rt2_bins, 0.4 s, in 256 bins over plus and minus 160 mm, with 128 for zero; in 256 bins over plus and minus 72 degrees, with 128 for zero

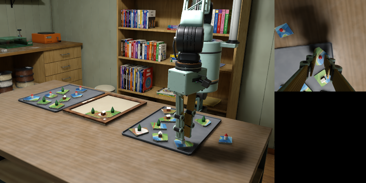R 964 313 859, 0 0 -100, 97 -26 0, 30. Camera 1838 663 1298, -81 -51 -29, -54 84 2

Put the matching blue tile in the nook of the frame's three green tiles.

0 128 128 117 128 128 128 212
